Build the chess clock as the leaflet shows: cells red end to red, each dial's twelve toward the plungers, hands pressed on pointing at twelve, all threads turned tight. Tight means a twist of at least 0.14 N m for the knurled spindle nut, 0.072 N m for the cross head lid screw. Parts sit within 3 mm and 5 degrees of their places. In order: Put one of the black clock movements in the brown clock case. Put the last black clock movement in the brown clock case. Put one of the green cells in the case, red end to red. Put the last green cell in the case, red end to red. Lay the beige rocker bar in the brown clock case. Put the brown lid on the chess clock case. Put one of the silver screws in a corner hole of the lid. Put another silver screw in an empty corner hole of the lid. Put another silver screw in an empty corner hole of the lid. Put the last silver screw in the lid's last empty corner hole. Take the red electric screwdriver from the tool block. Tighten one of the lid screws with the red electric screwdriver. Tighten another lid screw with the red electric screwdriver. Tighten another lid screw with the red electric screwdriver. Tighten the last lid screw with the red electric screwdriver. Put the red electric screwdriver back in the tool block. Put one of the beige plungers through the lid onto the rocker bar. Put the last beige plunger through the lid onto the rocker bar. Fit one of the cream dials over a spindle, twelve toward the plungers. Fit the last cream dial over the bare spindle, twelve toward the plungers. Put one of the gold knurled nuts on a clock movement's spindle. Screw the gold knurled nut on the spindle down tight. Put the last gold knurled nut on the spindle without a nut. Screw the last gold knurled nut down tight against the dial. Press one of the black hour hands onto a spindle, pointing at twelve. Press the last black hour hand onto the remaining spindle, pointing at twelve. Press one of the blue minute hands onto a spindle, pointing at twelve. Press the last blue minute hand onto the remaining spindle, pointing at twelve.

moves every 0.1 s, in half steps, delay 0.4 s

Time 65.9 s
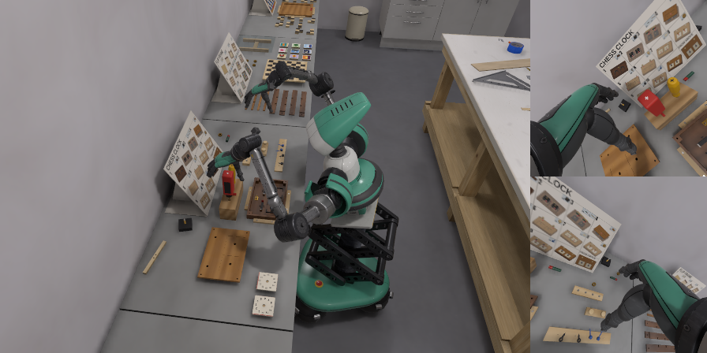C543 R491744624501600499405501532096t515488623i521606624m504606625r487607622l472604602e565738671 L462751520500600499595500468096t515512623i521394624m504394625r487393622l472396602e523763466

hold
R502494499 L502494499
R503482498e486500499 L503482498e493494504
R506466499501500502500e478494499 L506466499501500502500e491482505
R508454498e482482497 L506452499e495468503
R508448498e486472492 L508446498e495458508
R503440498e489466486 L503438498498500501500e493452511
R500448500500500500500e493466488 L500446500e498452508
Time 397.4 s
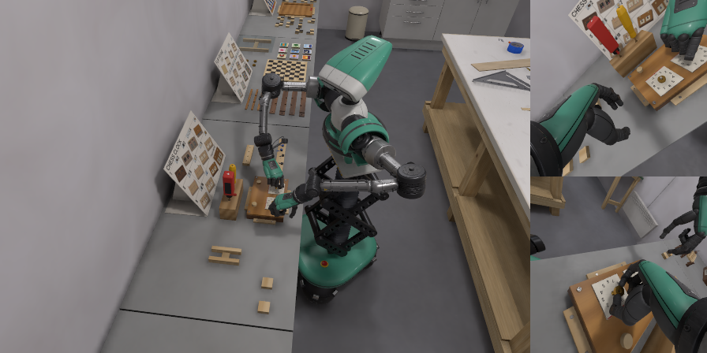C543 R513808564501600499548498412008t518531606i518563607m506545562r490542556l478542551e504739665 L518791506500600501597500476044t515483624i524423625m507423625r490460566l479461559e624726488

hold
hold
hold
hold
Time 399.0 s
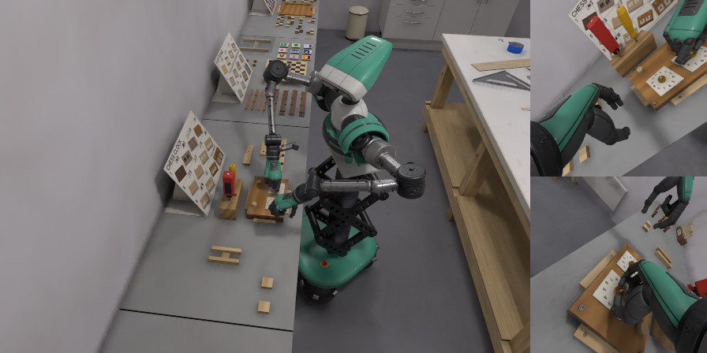C543 R513811564500600498501498400007t516532606i518563608m506545562r490543556l478542551e511711656 L518791506500600501597500476044t515483624i524423625m507423625r490460566l479461559e624726488

R499498503500536500500t501502499i501497499
R501500502500530500500t499500500i500499500
R502500499500508500500t500499500i500501500
R499500498503476501500t500498500i499502499
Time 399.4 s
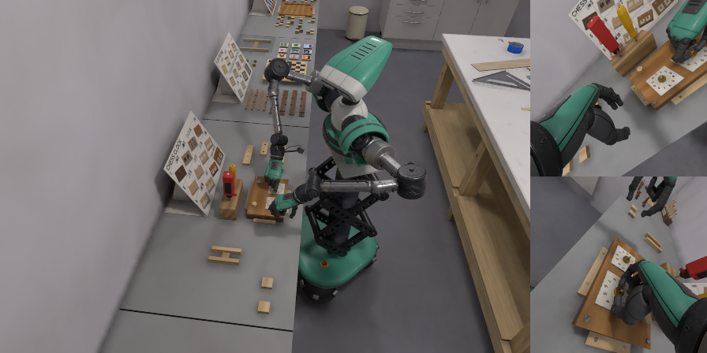C543 R513811564500600498475498403007t516532606i518563608m506545562r490543556l478542551e507719660 L518791506500600501597500476044t515483624i524423625m507423625r490460566l479461559e624726488

R499500498503454501500t500497500i499503500
R499500498503446501500t500496500i500503500e518454475
R498498497502450499500t500495500i500504500m500499504r500499504l500499503e508482486
R497496495500454500500t501497500m500499506e487536517
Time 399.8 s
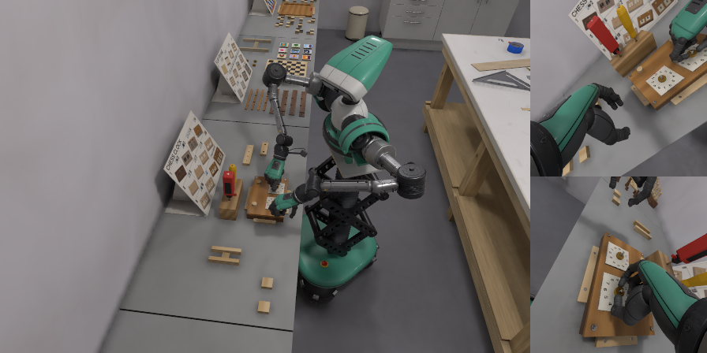C543 R513811564500600499463499407008t516531606i518564608m506545562r490543556l478542551e507720661 L518791506500600501597500476044t515483624i524423625m507423625r490460566l479461559e624726488

R499500498500456500500t501498500m500501507r500498507l501498506e474582537
R499502503500456500500m500500506l500499503e476598541
R501504502502452499500m500500505r500501503l500500503e482608532
R502502499502434499500m500499504r500500502l500500502e491614512
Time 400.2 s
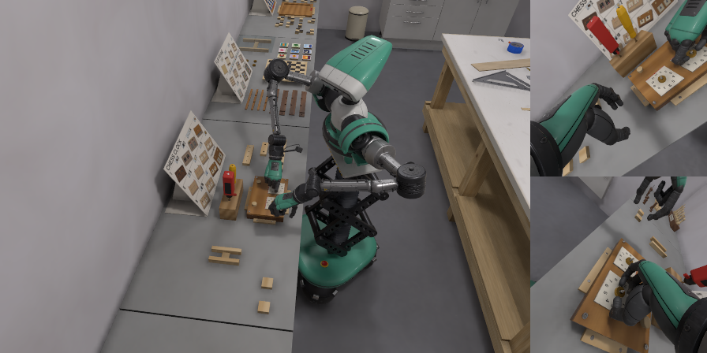C543 R513811564500600500498500400015t516526606i518568608m506544565r490542558l478541552e508718659 L518791506500600501597500477044t515483624i524423625m507423625r490460566l479461559e624726488

R503504501503416501500r500500502
R502500499500404500500
R503502498502398499500r500499501l501500501
R503502498502396499500e515524406
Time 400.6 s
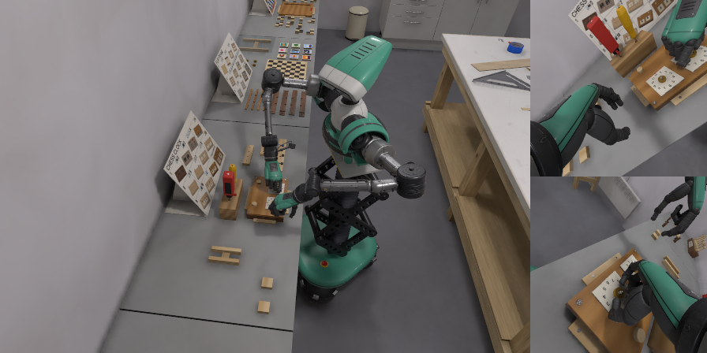C543 R513811563500600500538500408017t517525606i517569608m506544573r490541564l478540557e504740665 L518791506500600500597500477044t515483624i524423625m507423625r490460566l479461559e624726488

R503500498503396501500
R503498498501396502500l500499501
R503500498501402502500
R502500499504434502500
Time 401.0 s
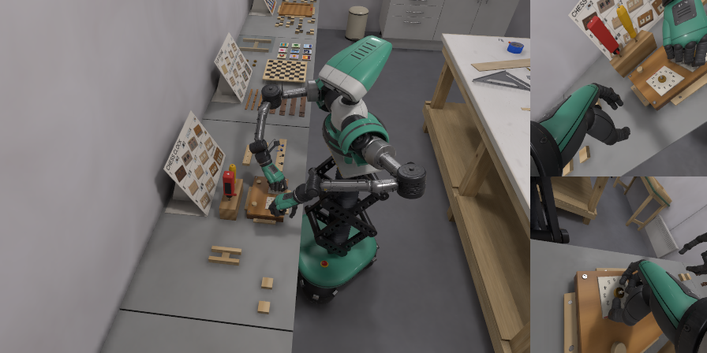C543 R513811563500600500585499447017t517525606i517569608m506543574r490540566l479540559e506751652 L518791506500600500597500477044t515483624i524423625m507423625r490460566l479461559e624726488

R500498500504472502500
hold
hold
hold
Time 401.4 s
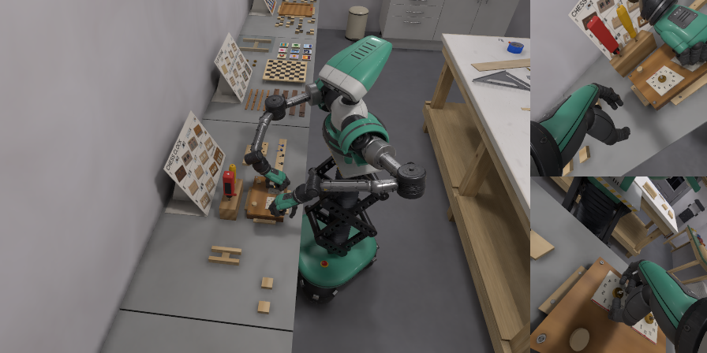C543 R514811563502600499599499513017t517525606i517569608m506543574r490540566l478539560e511752634 L518791506500600500597500477044t515483624i524423625m507423625r490460566l479461559e624726488

R500500500
hold
hold
hold
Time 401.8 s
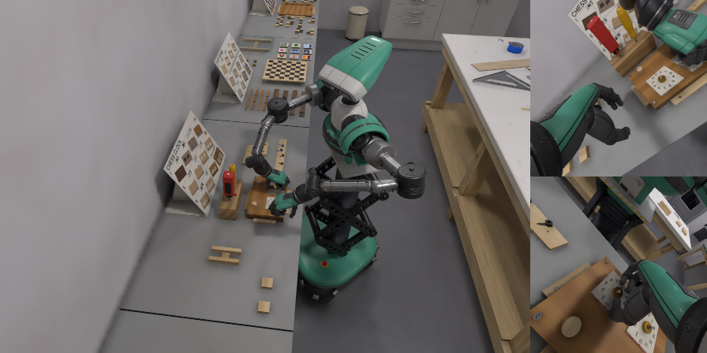C543 R514811563501600500598499519017t517525606i517569608m506543574r490540566l478539560e512751633 L518791506500600501597500476044t515483624i524423625m507423625r490460566l479461559e624726488

Rt501502500i500498500
R499500503500502500500t501507500i501493500
Rt500508500i500494500
R500498500500498500500t500501499i500499499m500500499l501500499
Rt500503498i500499498m500500497r500500498l501500497
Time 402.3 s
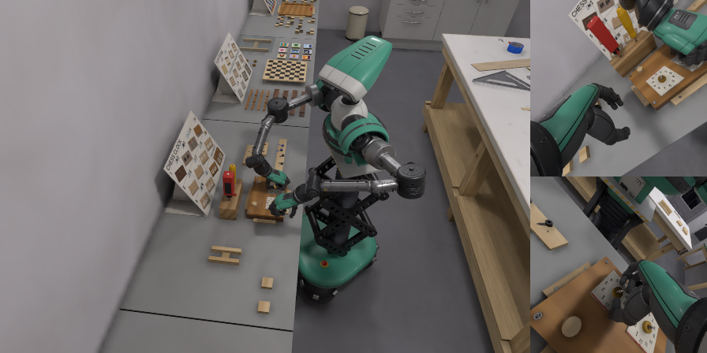C543 R514811563500600500598500519015t517526606i518568608m506543574r490540566l478539560e512751633 L518791506500600501597500477044t515483624i524423625m507423625r490460566l479461559e624726488

Rt501506497i501496497r500500497
Rm500500497r500500497l501500497
Rt501509497i501494499m500500497r500500497l501501497
Rm500500497r500500497
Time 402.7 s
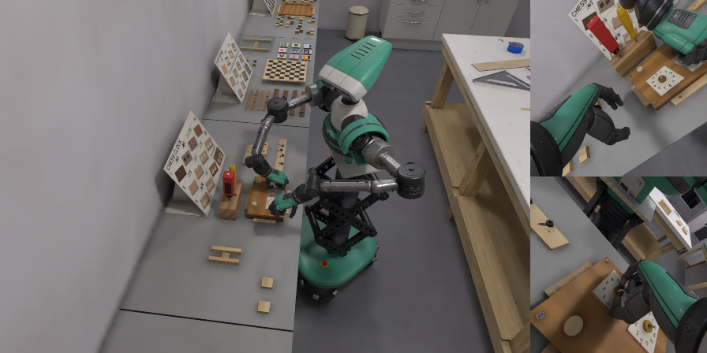C543 R513811563500600500598500519010t517528606i518564607m507543573r490540565l479539559e512751633 L518791506500600501597500477044t515483624i524423625m507423625r490460566l479461559e624726488

R503500501498508501500m500500497r500500497l500500498
R501502502498548501500i501494498m500500497r500501497l500500498
R501502502498590501500m500500497l500500498
R499502503498614501500m500500497r500501498l500501498
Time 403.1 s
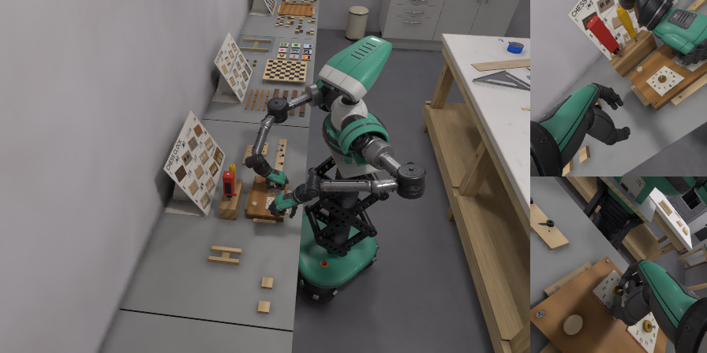C543 R513811563500600500598500519007t517530606i518562606m507543568r490540561l479540555e512751633 L518791506500600501597500477044t515483624i524423625m507423625r490460566l479461559e624726488

R499504503497620499500e474502619
R501504502497620499500
R502502503497616499500m500501499r500501499l500501499e489466593
R504500502496600500500e493444565
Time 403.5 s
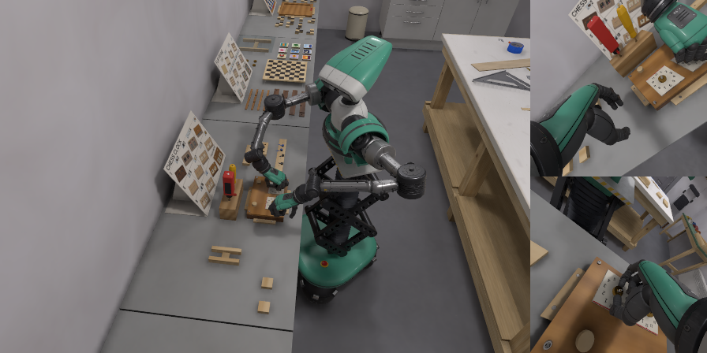C543 R513811563499600500595501468007t517531606i518562606m507543565r490540558l479540552e507753648 L518791506500600501597500476044t515483624i524423625m507423625r490460566l479461559e624726488

R504500502496584500500
R503500501497574499500m500501499r499501499l500501500
R506502501499572498500e501466509
R507502500499572498500e501514509
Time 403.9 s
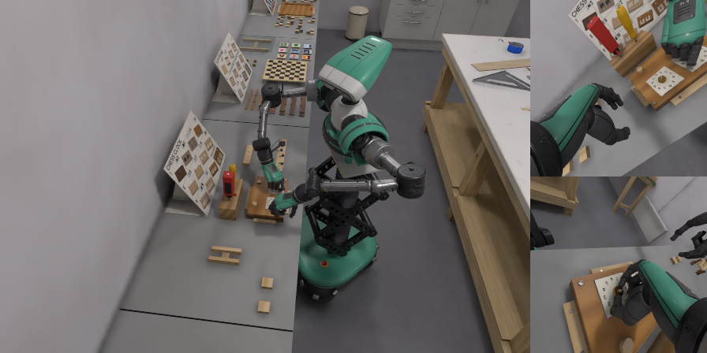C543 R512811564499600500536501407007t516531606i518562607m507544563r490541557l478541551e504747666 L518791506500600501597500477044t515483624i524423625m507423625r490460566l479461559e624726488

R507502500498574501500e503564512
R507502500498584501500e506584499
R507502500498602501500
R506500499498614501500
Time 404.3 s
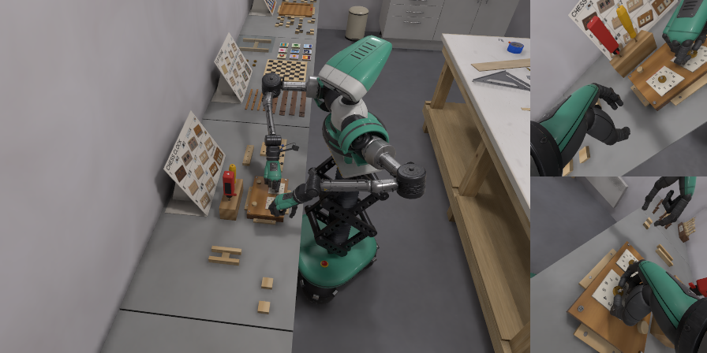C543 R512811564500600501492501400008t516531606i518562607m507545563r490542556l478542551e504741669 L518791506500600501597500476044t515483624i524423625m507423625r490460566l479461559e624726488

R506500499498620501500e508536410
R508500498498620501500e512522394
R508500498499620503500e523522388
R508500498501620502500e533522389
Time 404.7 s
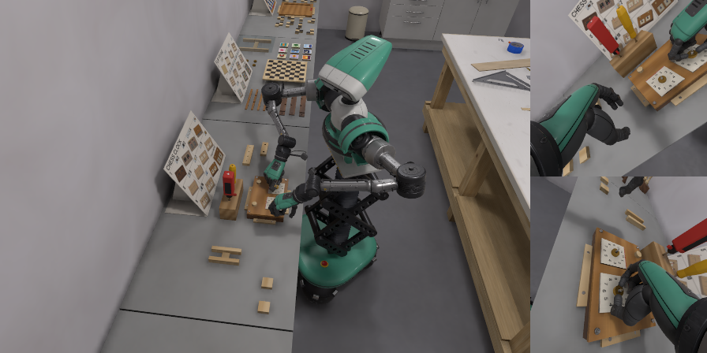C543 R512811565501600500431500428007t516532606i518563607m507545562r490542556l478542551e505755665 L518791506500600500597500477044t515483624i524423625m507423625r490460566l479461559e624726488

R508500498501620502500e536506394
R506500499501602502500t501504499i500496498e527472411
R503498498501566502500t500501500i500499500e517462443
R502498499500510500500t500499500i500501500e500464484
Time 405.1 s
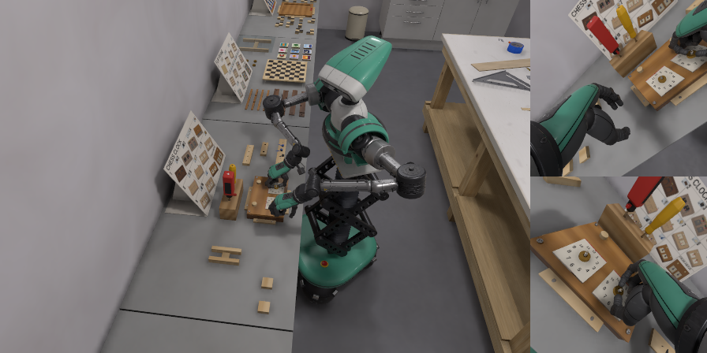C543 R513811565500600499400500505007t516532606i518563607m507545562r490542556l478542551e509759644 L518791506500600500597500476044t515483624i524423625m507423625r490460566l479461559e624726488

R502500499502446499500t500498500i500501500e481488535
R500500500502400499500t500497500i500501500e469496573
R498500501502382499500t499496500i500502500
R498498501500380500500
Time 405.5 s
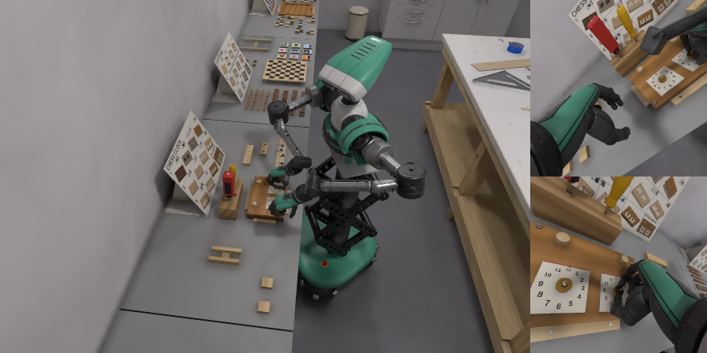C543 R513811564500600500413500549008t516532606i518564608m507545562r490542556l478542551e512754633 L518791506500600501597500476044t515483624i524423625m507423625r490460566l479461559e624726488

R498498501500380500500
R497498499500380500500t501499500m500499504r500500503l501498502
R497500499502380499500m500498507r500499504l500499503
R497500499500388500500m500498507r501497504l501498505
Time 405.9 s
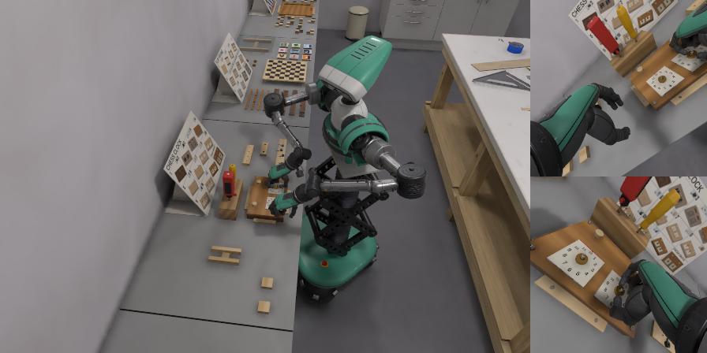C543 R513812564500600500403500475013t516528606i518567608m507545562r490542556l478542551e506751650 L518791506500600501597500477044t515483624i524423625m507423625r490460566l479461559e624726488

R497498499499404498500m500500506r500499505l500499504e500468542
R497498499499416498500m500500505r500500504l500500502
R497498499499422498500r500501503l500500502
R497500499499424498500i499500500r500500502
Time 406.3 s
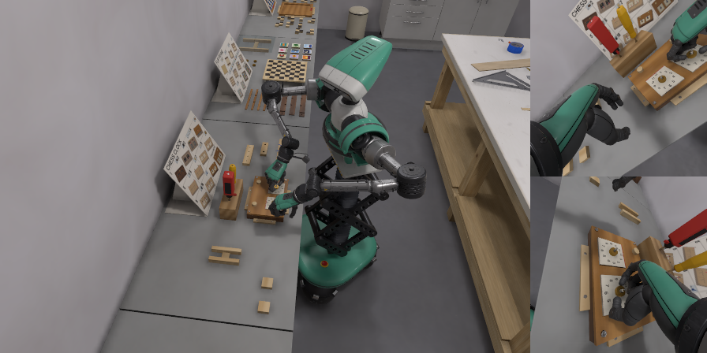C543 R513812564499600501462501407013t517527606i518567608m507543570r490540561l478540555e504746667 L518791506500600501597500477044t515483624i524423625m507423625r490460566l479461559e624726488

R496498498499426498500r500500502
R500498496501422497500l500500501e504568479
R501500497502408499500r500500501e508584460
R502502499502392499500l501500501
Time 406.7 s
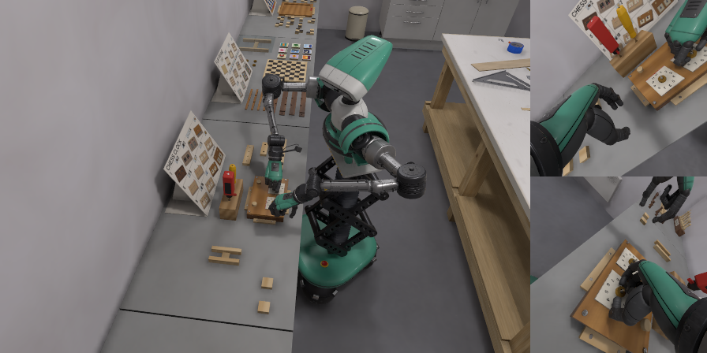C543 R513811564499600500517500402013t517527606i517567607m507543574r490540565l478540558e504742669 L518791506500600501597500476044t515483624i524423625m507423625r490460566l479461559e624726488

R502500499502384499500
R503500498502382499500
R503498498503380501500l500499501e525490379
R503498501503388501500t501503500i500497500
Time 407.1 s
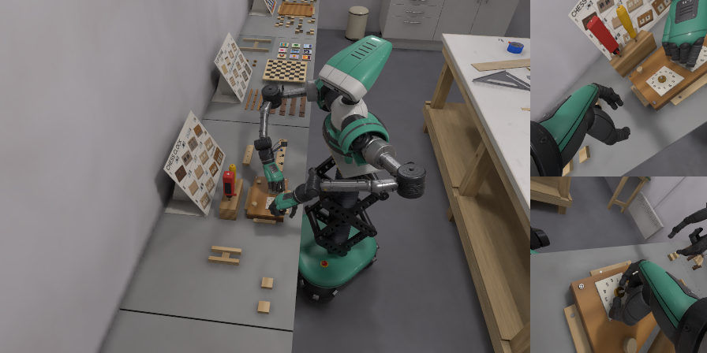C543 R513811564500600499576500435013t517527606i517567608m507543574r490540566l479540559e505755661 L518791506500600500597500477044t515483624i524423625m507423625r490460566l479461559e624726488

R503498501503422501500t501500500i501495500
R500498500504460502500
Ri501495500
Rt499501500i499500500
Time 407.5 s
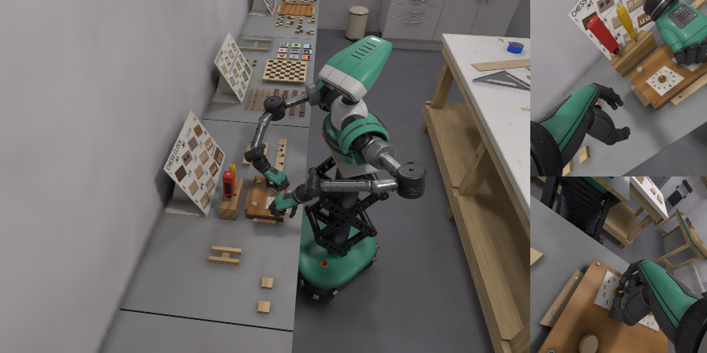C543 R514811563501600498600499509012t517527606i517566608m507543574r490540566l479539560e510755639 L518791506500600501597500476044t515483624i524423625m507423625r490460566l479461559e624726488

R500500500501500502500t500503499i500498499m500500499r500500499l500501499
R500500500t500506498i501496497m500500497r500500497l501500497
R500500500500510500500t500508497i501493496l501500497
R500500500500552500500i501494497m500500497r500500497l501501497e481504549
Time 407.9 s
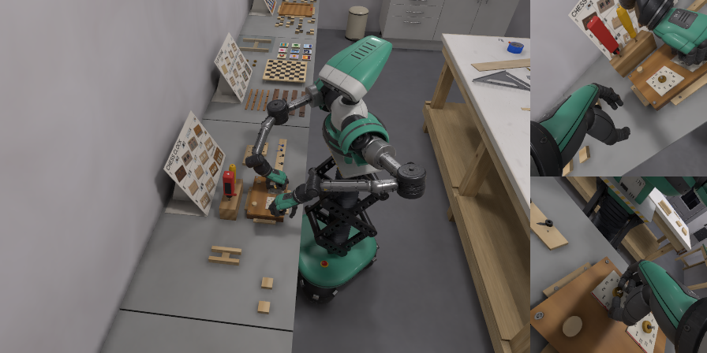C543 R514811563500600500598500519011t518527606i518561608m507543574r490540566l479539560e512755634 L518791506500600501597500476044t515483624i524423625m507423625r490460566l479461559e624726488

R499502503498594501500t500508497i501492497m500500497r500500497l501500497
R499502503498616501500m500500497r500500497l500500498e468508616
R499502503498620501500m500500497r500500497l500500498
R499502503497618499500m500500497r500501497l500500498
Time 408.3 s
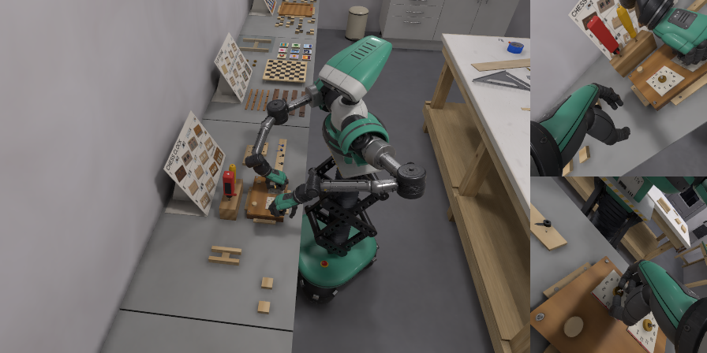C543 R513811563500600500600500505008t518530606i518561607m507543571r490540563l479539557e511755637 L518791506500600501597500476044t515483624i524423625m507423625r490460566l479461559e624726488

R502502503497614499500e490478595
R502502503497602499500m500500497r500501498l500501498
R502502503496590500500
R504502502497584499500
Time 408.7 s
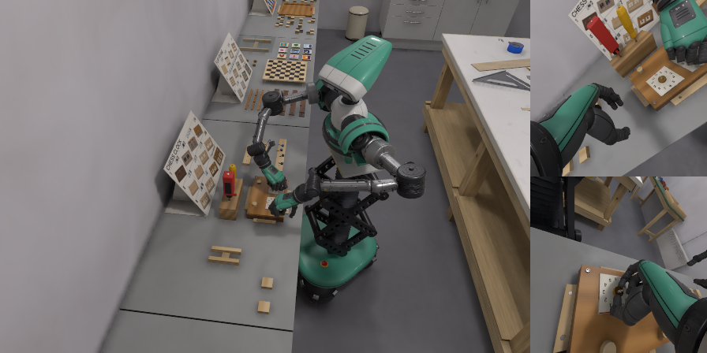C543 R513811563499600501564501423007t517530606i518561607m507543566r490541559l479539553e506755660 L518791506500600501597500477044t515483624i524423625m507423625r490460566l479461559e624726488

R504502502497582499500t502507496m500501499r499501499l500501499e499486514
R506502501498582501500
R506502501498588501500
R506500501500600500500m500501499r500501499
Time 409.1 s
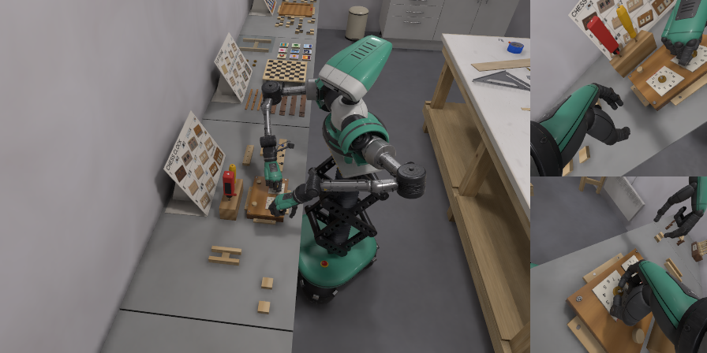C543 R513811564500600500504500400007t516531606i518562608m507543564r490541557l478541552e505748670 L518791506500600501597500476044t515483624i524423625m507423625r490460566l479461559e624726488

R507500500498612501500e503532440
R506500499498620501500
R506500499499620503500e515534397
R506500499499620503500
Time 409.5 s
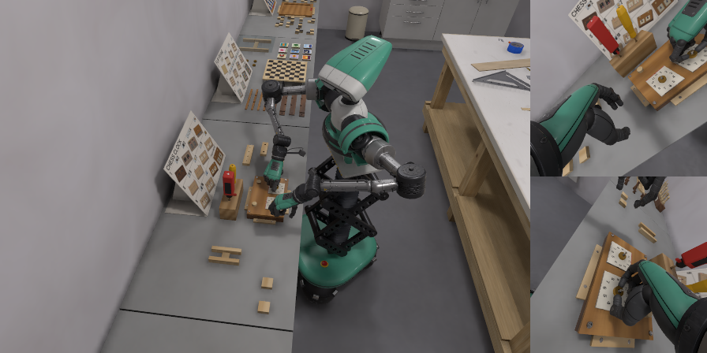C543 R512811564501600500442501419007t517531606i518562608m507545563r490542556l478541551e505751669 L518791506500600501597500476044t515483624i524423625m507423625r490460566l479461559e624726488

R508500498499620503500e532530391
R508500498500620500500e536512394
R506498499500608500500t501504498i501494497e529470405
R506498499501574502500t500501500i500498500e517458436
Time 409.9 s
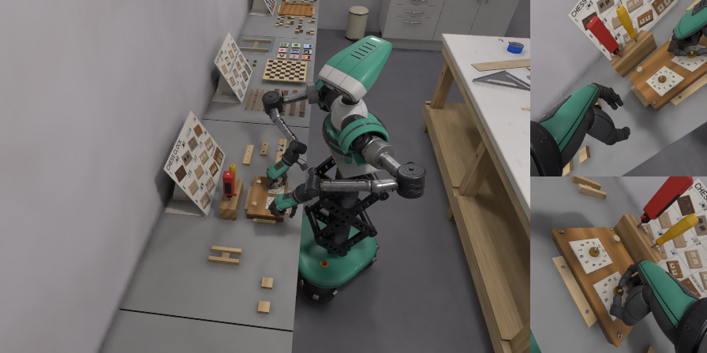C543 R513811565500600499400500490007t517531606i518562608m507545562r490543556l478541551e507759651 L518791506500600500597500476044t515483624i524423625m507423625r490460566l479461559e624726488

R503498498501524502500t500499500i500501500e503462475
R502500499502456499500t500498500e486484523
R501500502502406499500t500497500i500501499e471492567
R499500503501384502500t500497500i500501499
